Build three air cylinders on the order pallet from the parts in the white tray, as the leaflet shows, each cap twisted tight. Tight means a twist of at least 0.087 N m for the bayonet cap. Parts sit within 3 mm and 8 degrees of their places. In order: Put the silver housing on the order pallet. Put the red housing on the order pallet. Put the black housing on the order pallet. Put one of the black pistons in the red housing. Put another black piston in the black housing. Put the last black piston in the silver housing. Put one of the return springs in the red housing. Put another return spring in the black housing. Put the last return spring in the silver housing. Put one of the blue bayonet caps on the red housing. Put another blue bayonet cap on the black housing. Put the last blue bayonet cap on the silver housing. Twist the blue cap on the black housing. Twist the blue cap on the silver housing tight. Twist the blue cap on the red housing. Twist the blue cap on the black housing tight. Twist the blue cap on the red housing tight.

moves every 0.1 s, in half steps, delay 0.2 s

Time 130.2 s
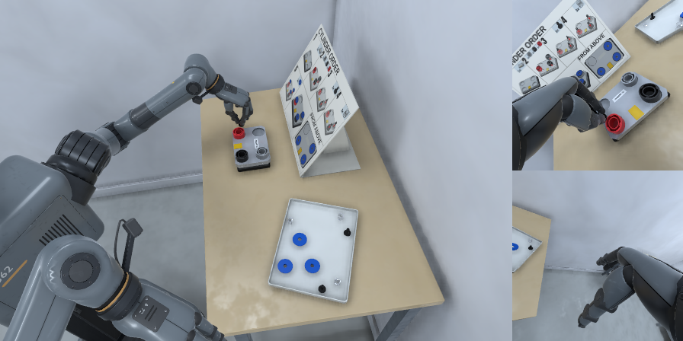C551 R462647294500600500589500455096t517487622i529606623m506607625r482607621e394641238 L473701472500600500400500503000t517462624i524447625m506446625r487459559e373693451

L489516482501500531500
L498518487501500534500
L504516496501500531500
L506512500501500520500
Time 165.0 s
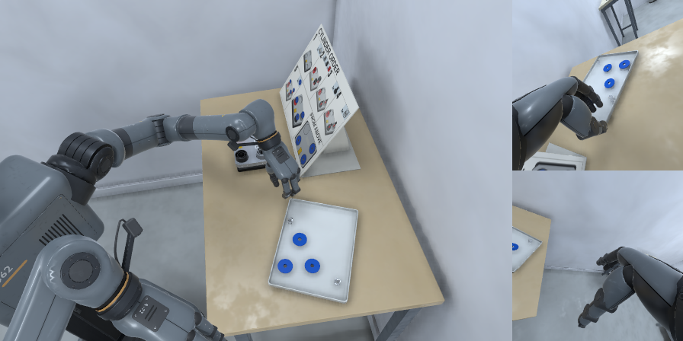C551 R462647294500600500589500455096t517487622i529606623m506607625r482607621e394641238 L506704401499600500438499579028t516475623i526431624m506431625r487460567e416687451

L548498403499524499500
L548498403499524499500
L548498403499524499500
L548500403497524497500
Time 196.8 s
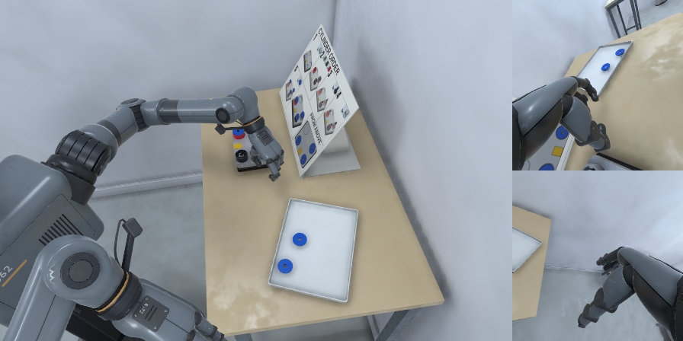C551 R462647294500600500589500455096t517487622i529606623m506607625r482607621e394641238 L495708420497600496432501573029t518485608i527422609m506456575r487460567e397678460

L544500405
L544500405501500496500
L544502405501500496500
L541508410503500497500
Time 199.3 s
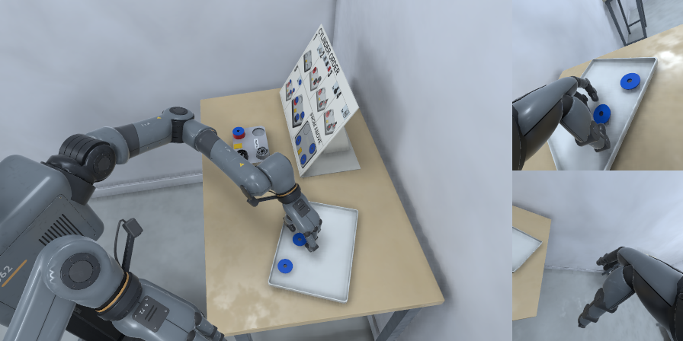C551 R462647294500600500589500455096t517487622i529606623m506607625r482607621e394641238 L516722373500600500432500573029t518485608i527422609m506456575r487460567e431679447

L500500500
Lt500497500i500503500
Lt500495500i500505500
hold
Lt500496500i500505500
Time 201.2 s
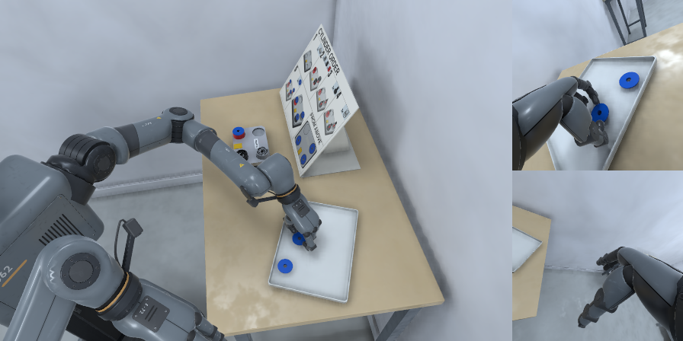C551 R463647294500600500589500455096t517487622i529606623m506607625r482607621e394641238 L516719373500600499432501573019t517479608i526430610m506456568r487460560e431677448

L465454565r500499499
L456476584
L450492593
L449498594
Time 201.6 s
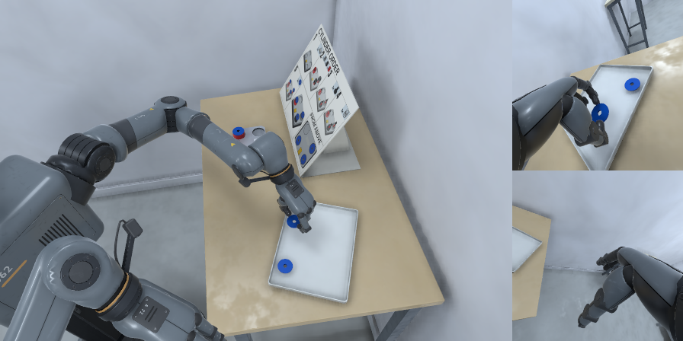C551 R462647294500600500589500455096t517487622i529606623m506607625r482607621e394641238 L511708381501600499432501573019t517479608i526430610m506456566r487459559e425672454

L449502597
L449502597
L448502599
L448502599
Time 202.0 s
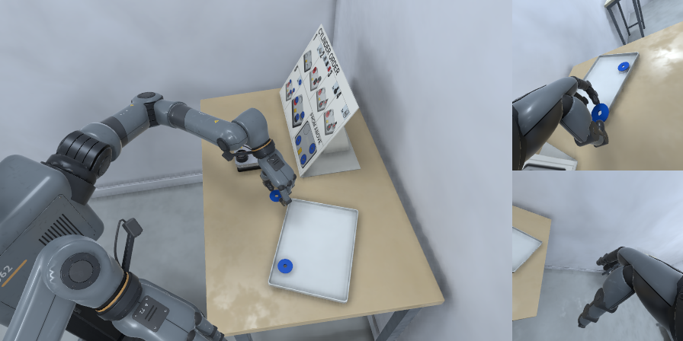C551 R462647294500600500590500455096t517487622i529606623m506607625r482607621e394641238 L500707402501600499432501573019t517479608i526430610m506456566r487458558e406674460

L448502599
L449502597
L449502597
L453502593
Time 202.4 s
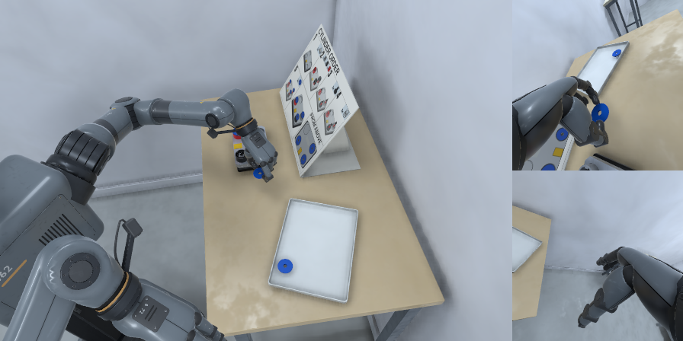C551 R462647294500600500589500455096t517487622i529606623m506607625r482607621e394641238 L489707423501600499432501573019t517479608i526430610m506456566r487458558e389678461

L462502574
L472502551
L486502528
hold
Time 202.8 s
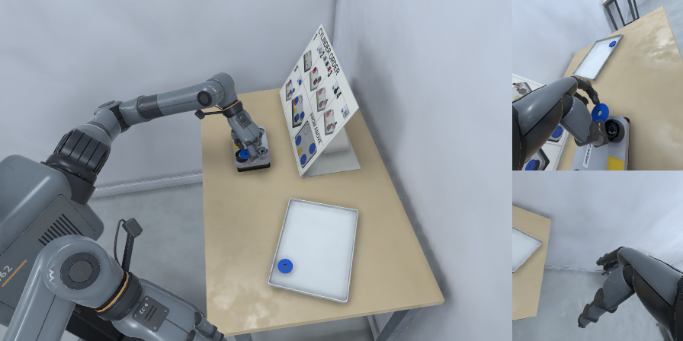C551 R462647295500600500589500455096t517487622i529606623m506607625r482607621e394641238 L479707442501600499432501573019t517479608i526430610m506456566r487458558e378679460

hold
hold
L496504502505500494500
L492508500511500488500
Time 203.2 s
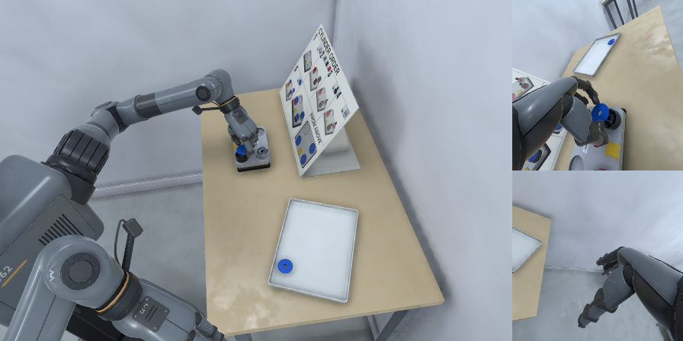C551 R462647294500600500589500455096t517487622i529606623m506607625r482607621e394641238 L477707445500600500432500573019t517479608i526430610m506456566r487458558e377679459

L490508499512500484500
L492508500512500484500
L494510500
L497510500
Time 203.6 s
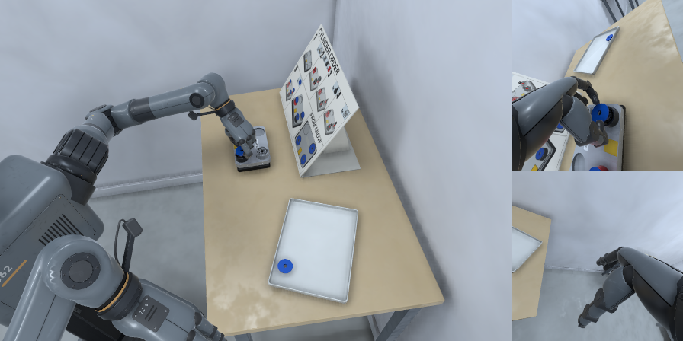C551 R462647294500600500589500455096t517487622i529606623m506607625r482607621e394641238 L475709445509599507432501573019t517479608i526430610m506456566r487458558e372681458

L500510500500500500500
L500508500
L497504497
L496504496499500501500
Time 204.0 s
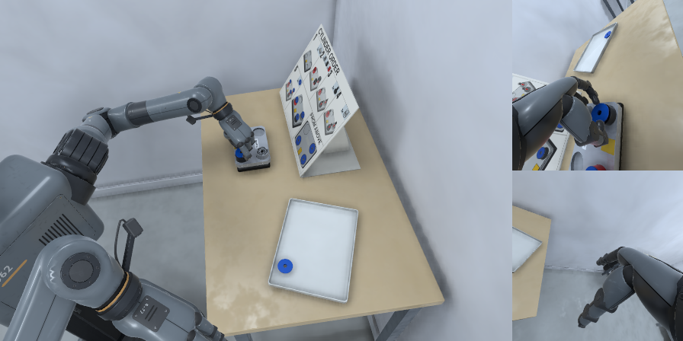C551 R462647294500600500589500455096t517487622i529606623m506607625r482607621e394641238 L475711446511599509432501573019t517479608i526430610m506456566r487458558e369682456

L499506499491500510500
L504508504482500519500
L506506505486500515500
L501502501495500506500
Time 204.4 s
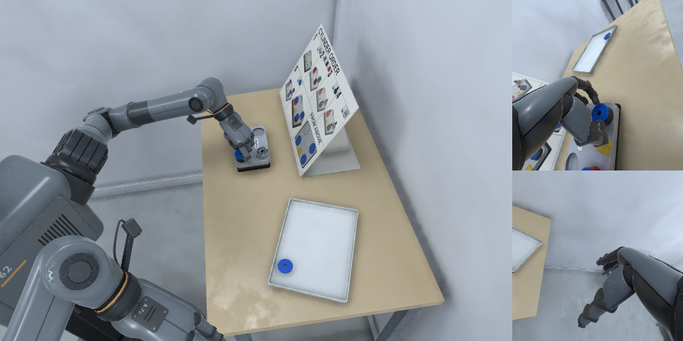C551 R462647294501600500589500455096t517487622i529606623m506607625r482607621e394641238 L474712445506600504432501573019t517479608i526430609m506456566r487458558e370682456

hold
hold
Lt501498499i500504498
Lt500499500i500501500
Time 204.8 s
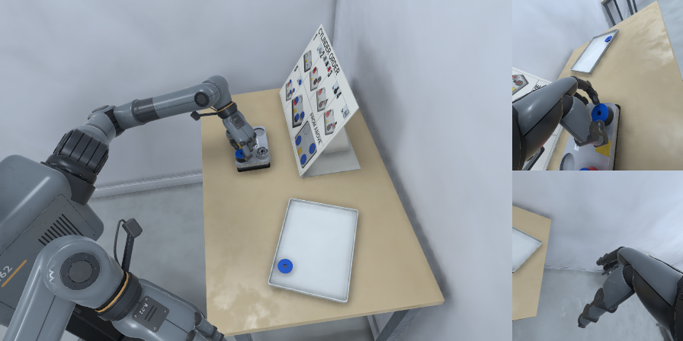C551 R462647294500600500589500455096t517487622i529606623m506607625r482607621e394641238 L475712445502600500432501573019t517479608i526430609m506456566r487458558e373681458

Lt500501500i500499500
Lt500502500
Lt500503500i500498500
Lt500503500i500497500
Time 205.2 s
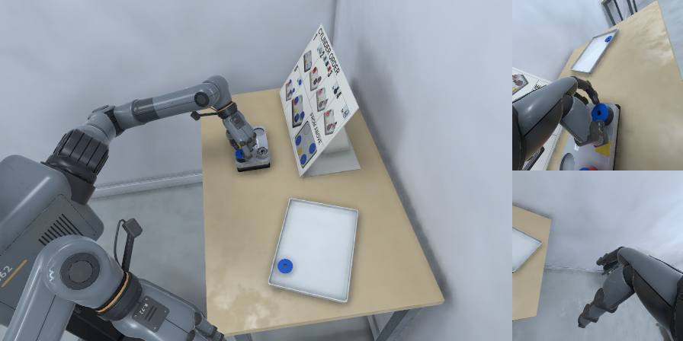C551 R462647294500600500589500455096t517487622i529606623m506607625r482607621e394641238 L475712445502600500432501573020t517480608i526430609m506456566r487458558e373681458

L500500500t500505500i501493500m500500502r500501502
Lm500500505r500501505
Lt500502500m500500506r500501505
Lm500500506r500501505
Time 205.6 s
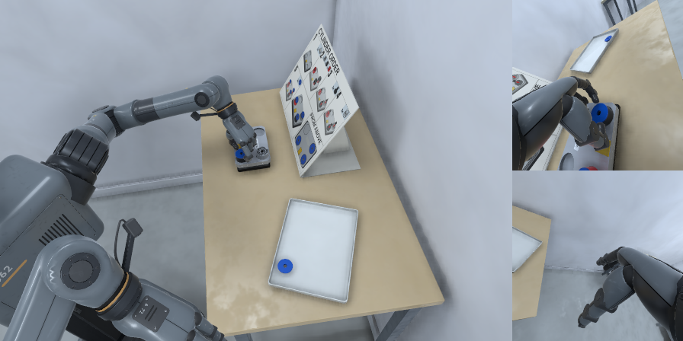C551 R462647294500600500589500455096t517487622i529606623m506607625r482607621e394641238 L475713445502600500432501573027t517484608i527425609m506456567r487459559e373681458

L501496499m500500504r500500504
L504484490500502500500
L507470474500504500500m500500501r500500501e513486509
L519476441500510500500m500500501
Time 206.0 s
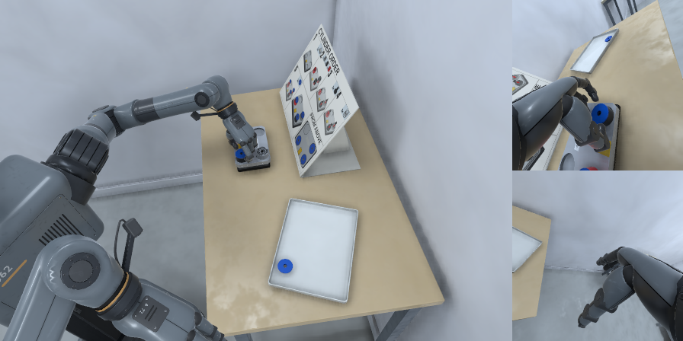C551 R462647294500600500589500455096t517487622i529606623m506607625r482607621e394641238 L475711444502600500432501573029t517485608i527422609m506456574r487459566e374681458

L529490412500514500500
L532498400500516500500
L534500398500518500500
L534500398500518500500
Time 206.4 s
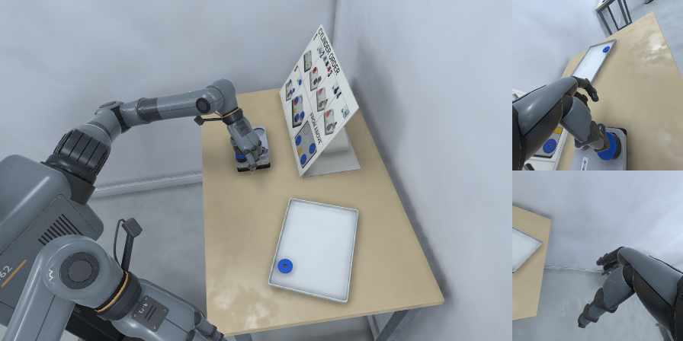C551 R462647294500600500589500455096t517487622i529606623m506607625r482607621e394641238 L480708431501600500438501578029t517485608i527422609m506456575r487460566e379679460

L532500397500516500500
L532498397500516500500
L532498400500516500500e579480497
L534500398499516499500e583476492
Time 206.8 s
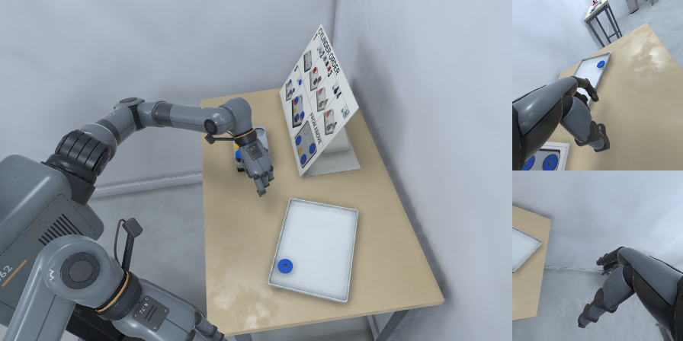C551 R462647294500600500589500455096t517487622i529606623m506607625r482607621e394641238 L487708408500600500449500586029t517485608i527422609m506456575r487460566e394678461

L534500398499516499500
L534498398499516499500
L534498398499516499500
L534502398499518499500
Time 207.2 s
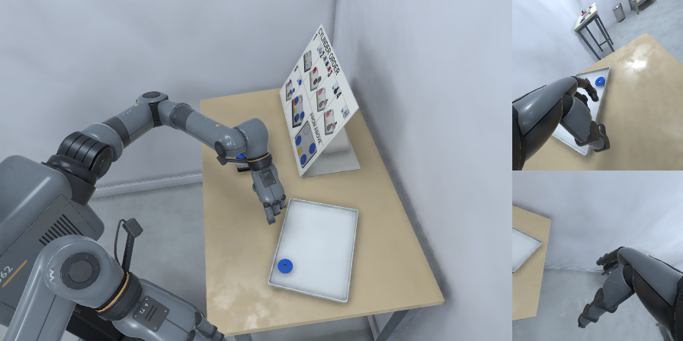C551 R462647294500600500589500455096t517487622i529606623m506607625r482607621e394641238 L495708386500600501460499592029t517485608i527422609m506456575r487460566e413673459

L533506402497516500500
L531514409497514500500
L526524421499512499500
L517532445499510499500
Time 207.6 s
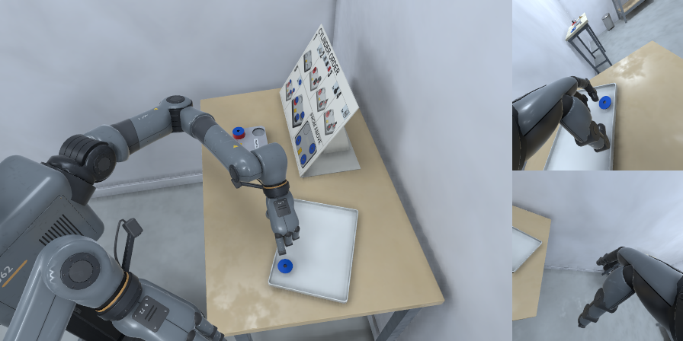C551 R462647294500600500589500455096t517487622i529606623m506607625r482607621e394641238 L502709364499600501471499596029t517485608i527422609m506456575r487460566e432671450

L509536470
L502524489
L498508496
hold
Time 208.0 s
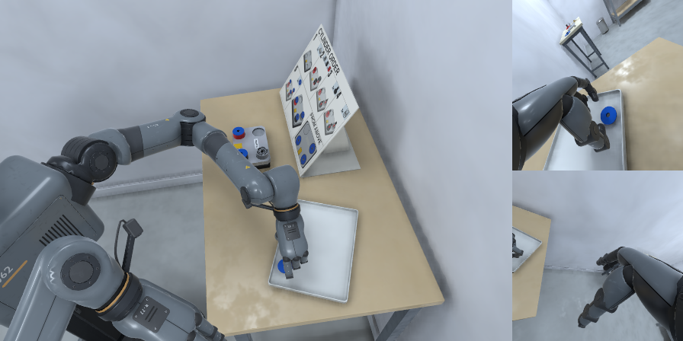C551 R462647294500600500589500455096t517487622i529606623m506607625r482607621e394641238 L506716354499600501477499597029t517485608i527422609m506456575r487460566e441676441

hold
L497518497
L496534496
L497536497
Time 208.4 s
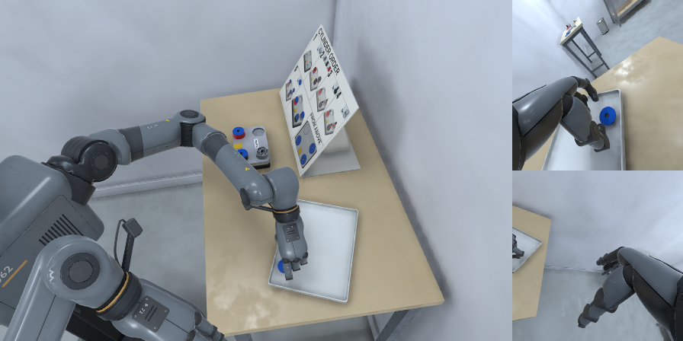C551 R462647294500600500589500455096t517487622i529606623m506607625r482607621e394641238 L506717353500600500477500597029t517485608i527422609m506456575r487460566e440677440

L499526499
L500512500
hold
hold
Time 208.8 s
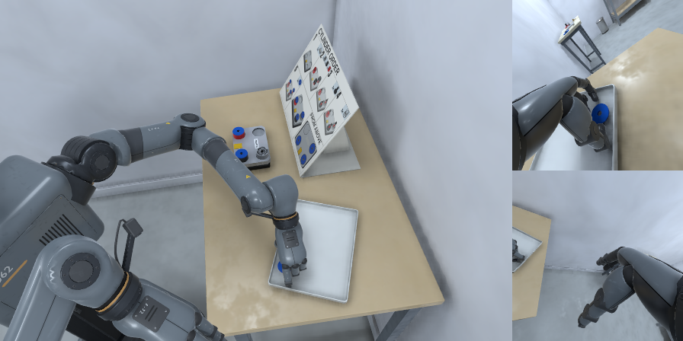C551 R462647294500600500589500455096t517487622i529606623m506607625r482607621e394641238 L505724353500600500477500597029t517485608i527422609m506456575r487460566e439679440

Lt500495500i499504500
hold
Li499505500
Lt500497500i499505500
Li499505500
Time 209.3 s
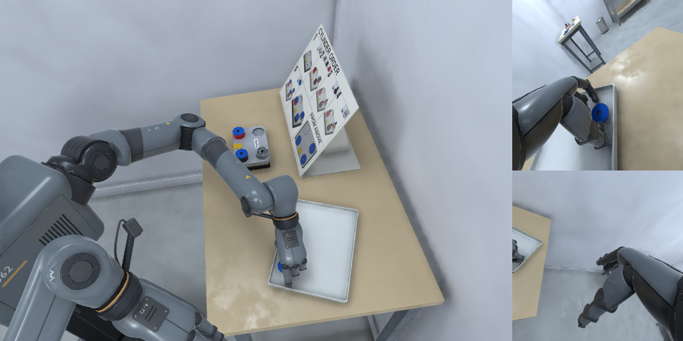C551 R462647294500600500589500455096t517487622i529606623m506607625r482607621e394641238 L505724353500600500477500597023t517481608i526426609m506456575r487460566e439679440

Lt500498500i499505500
Lt500501499i500501499
Lt501498499i500503498m500500498r500500498
Lm500500497r500500497
Lt501496499i500504499m500500497r500500497
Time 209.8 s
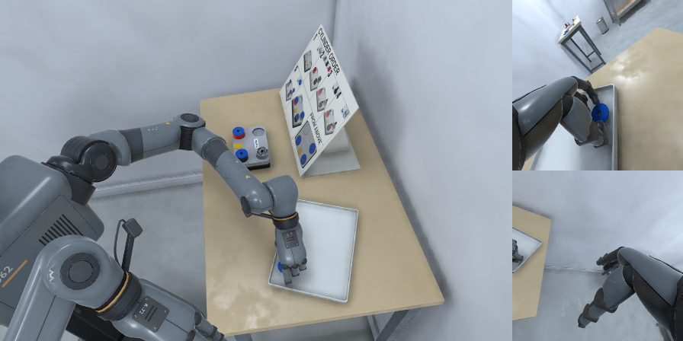C551 R462647294500600500589500455096t517487622i529606623m506607625r482607621e394641238 L505723353500600500477500597020t517480608i526430609m506456575r487460566e439679440

Lm500500497r500500497
Lt500497499m500500497r500500497
Lm500500497r500500497
Lm500500497r500500497
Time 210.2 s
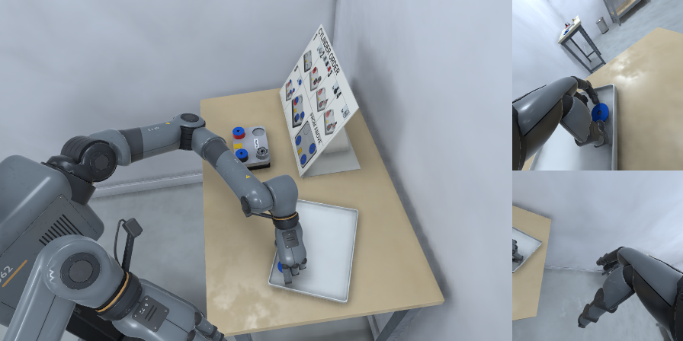C551 R462647294500600500589500455096t517487622i529606623m506607625r482607621e394641238 L505723353500600500477500597020t518479608i526430609m506456571r487460563e439679440

L499496499
L500474500t500498499i500504499m500500498r500499499
L500448503t500499499i500503499m500500499r500499500
L498434520m500500501r500499501
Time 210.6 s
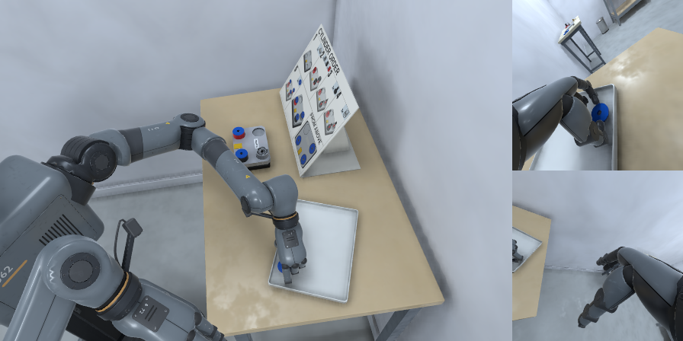C551 R462647294500600500589500455096t517487622i529606623m506607625r482607621e394641238 L505723353500600500477500597019t517479608i526430609m506456568r487460559e439679440

L493434543r500500502
L490454570
L488476593i500504499
L488490605t500498500
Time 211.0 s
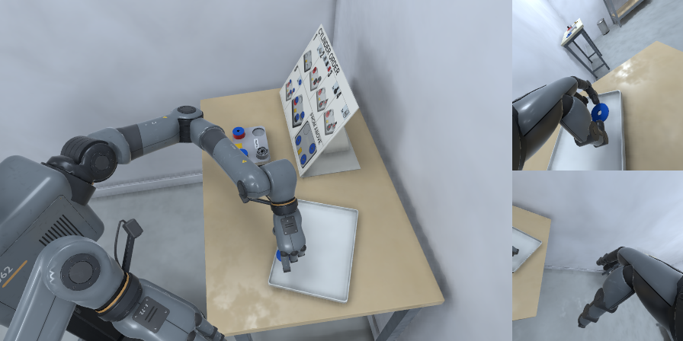C551 R462647294500600500589500455096t517487622i529606623m506607625r482607621e394641238 L505710358500600500477500597019t517479607i526430609m506456568r487459560e439673444

L488498608i500505498m500500499r500500499
L486502607t500497499m500500498r500499498
L486502607
L488502608
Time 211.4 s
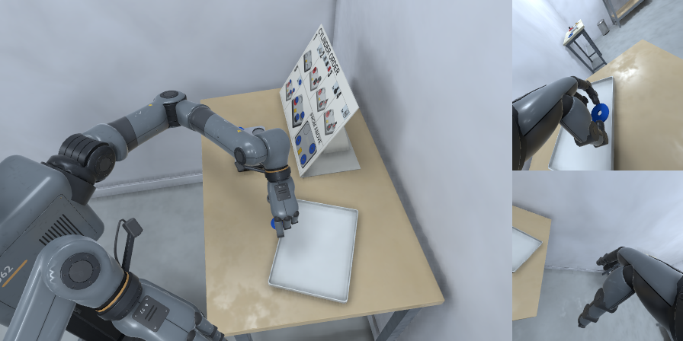C551 R462647295500600500590500455096t517487622i529606623m506607625r482607621e394641238 L502707379501600499477501597019t517479608i526430609m506456568r487459561e427668454

L488502611m500499499r500500499
L488502611
L486502610
L486502610
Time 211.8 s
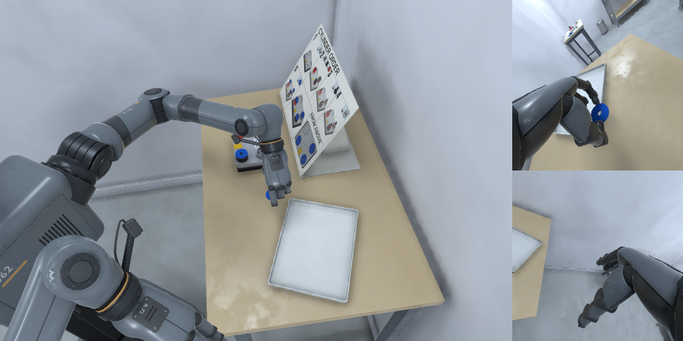C551 R462647294500600500589500455096t517487622i529606623m506607625r482607621e394641238 L499707403501600499477501597019t517479608i526430609m506456566r487458559e415670459

L488502608
L488502608
L487502602
L489502583
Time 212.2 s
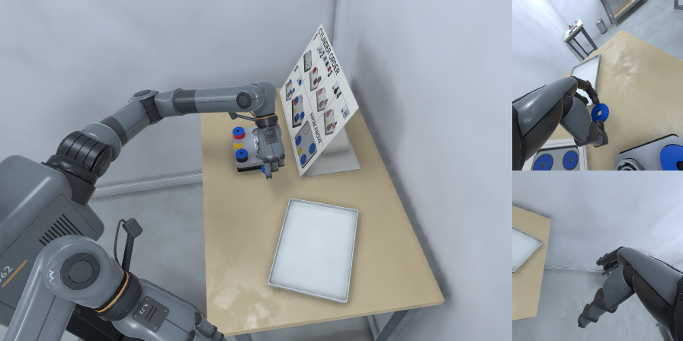C551 R462647294500600500589500455096t517487622i529606623m506607625r482607621e394641238 L496707426501600500477501597020t517479608i526430609m506455565r487458558e407672461

L494502557
L497502530
hold
hold
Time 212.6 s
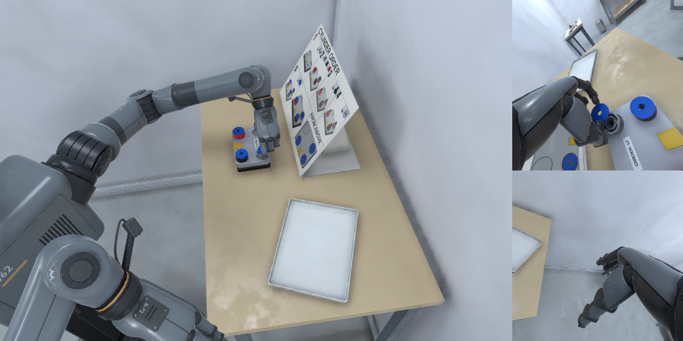C551 R462647295500600500589500455096t517487622i529606623m506607625r482607621e394641238 L493707445500600499477501597020t517479608i526430609m506455565r487458558e405672461

hold
L495510506500500489500e479506502
L488518510498500482500
L489516509498500487500
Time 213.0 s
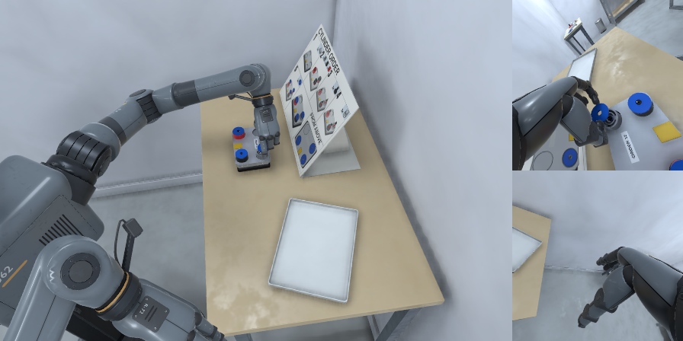C551 R462647294500600500589500455096t517487622i529606623m506607625r482607621e394641238 L493707445501600500477500597020t517479608i526430609m506455565r487458558e403672462

L497510503
L501508499
L500508497
L496506499
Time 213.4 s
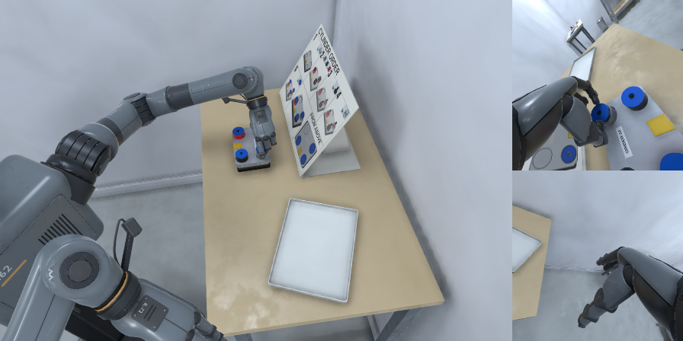C551 R462647295500600500589500455096t517487622i529606623m506607625r482607621e394641238 L492710447509600499477503597020t517479608i526430609m506455565r487458558e400675461

L493504499500500503500
L499506501498500514500
L506508503495500526500
L507504501495500520500
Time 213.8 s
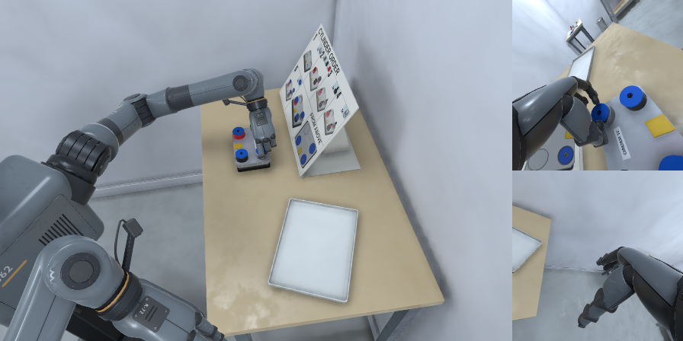C551 R462647294500600500589500455096t517487622i529606623m506607625r482607621e394641238 L491712446508600499477503597020t517479608i526430609m506455565r487458558e399675461

hold
hold
hold
hold
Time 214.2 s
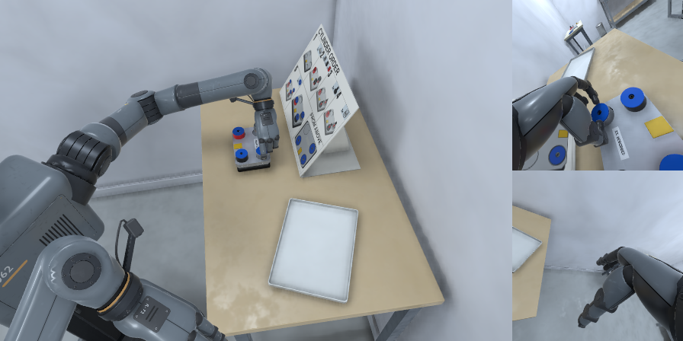C551 R463647294500600500589500455096t517487622i529606623m506607625r482607621e394641238 L492713447495600496477503597020t517479608i526430609m506455565r487458558e405673461

hold
Lt501498500i500504499
Lt500499500i500501500
Lt500501500i500499500
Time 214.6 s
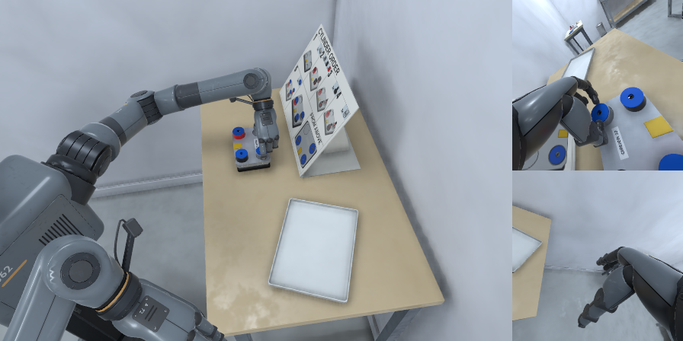C551 R462647294500600500589500455096t517487622i529606623m506607625r482607621e394641238 L492713447495600496477503597020t517479608i526430609m506455565r487458558e405673461

Lt500502500i500498500
Lt500503500i500497500
Lt500505500i500495500m500501502r500501502
Li500494500m500501505r500501505
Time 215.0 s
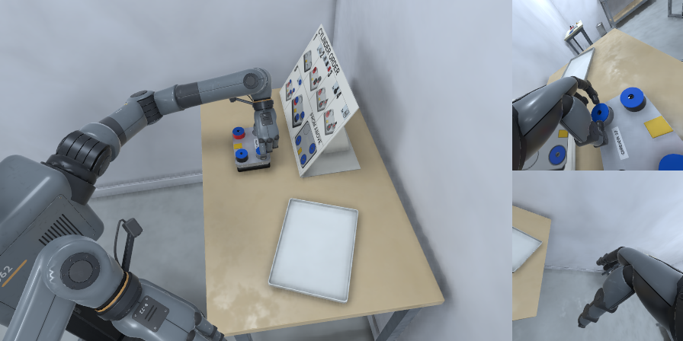C551 R462647294500600500589500455096t517487622i529606623m506607625r482607621e394641238 L492713447495600496477503597021t517480608i526429609m506455565r487458558e405673461

Lm500500506r500501506
Lm500500506r500501505
Lm500500504r500500504
Lm500500503r500500502
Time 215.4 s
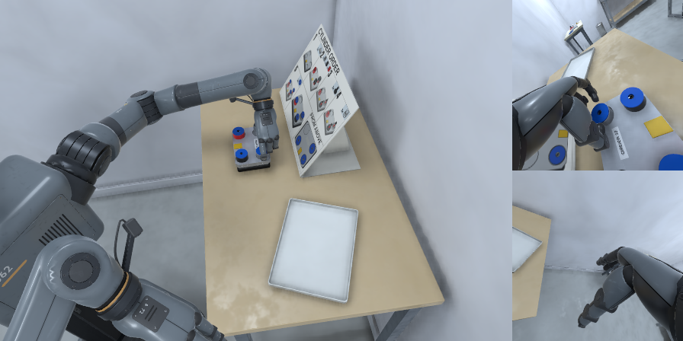C551 R462647294500600500589500455096t517487622i529606623m506607625r482607621e394641238 L492713447495600496477503597028t517484608i527423610m506456570r487459563e405673461

L500490500
L500480500
L499480499r500500501
L499484499
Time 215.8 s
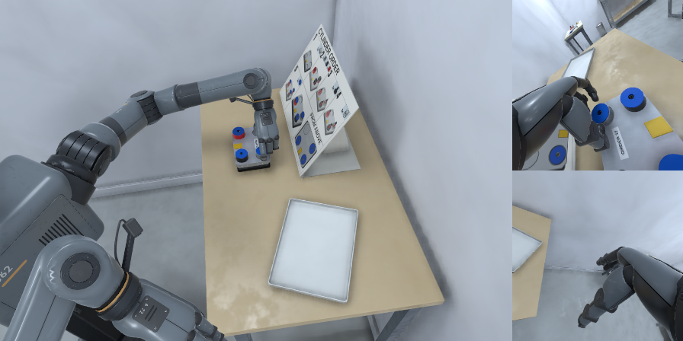C551 R462647294500600500589500455096t517487622i529606623m506607625r482607621e394641238 L492712447495600496477503597029t517484608i527422610m506456575r487460566e405672461

L500490500
hold
hold
hold
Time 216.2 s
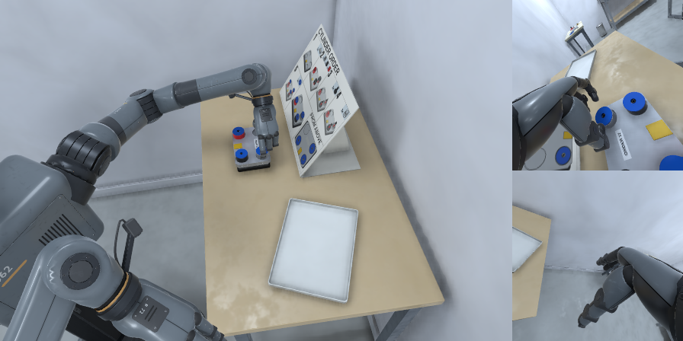C551 R462647294500600500589500455096t517487622i529606623m506607625r482607621e394641238 L492708446495600496477503597029t517484608i527422610m506456575r487460567e406672461

Lt501501501i500499501m500500501
Lt500505508i500493509m500499512
Lt500514513i501483514m500487533
Lt500523512i502478511m500456545
Lt500522506i501484505m500443535
Lm500458515
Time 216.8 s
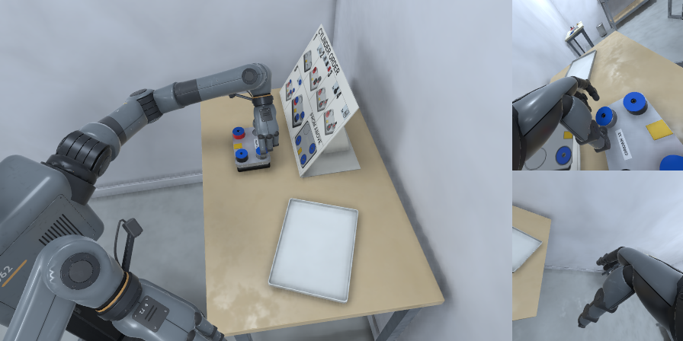C551 R462647294500600500589500455096t517487622i529606623m506607625r482607621e394641238 L492708446495600496477503597048t517494619i528408622m506450600r487460567e406672461

Li500496499m500477501
Lm500490499
hold
L489496498t500496501i500504500m500508500
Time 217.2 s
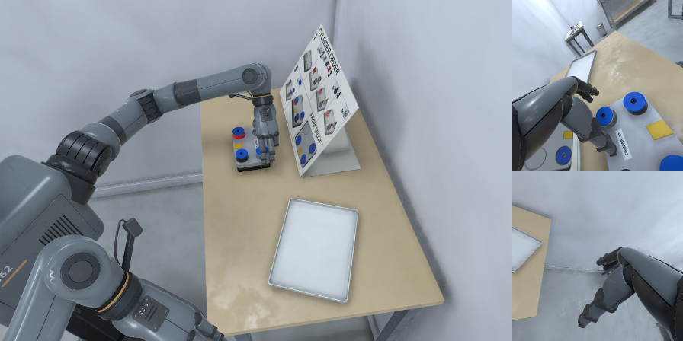C551 R462647294500600500589500455096t517487622i529606623m506607625r482607621e394641238 L492708446495600496477503597096t517512622i529396624m506399625r487460567e406672461

L469490496503500497500t500490501i499509500m500512500
L447484495504500496500t500489501i499510499m500512500
L432478494504500496500t500487500m500512500
L436478493504500496500t500487500i499507499m500512500
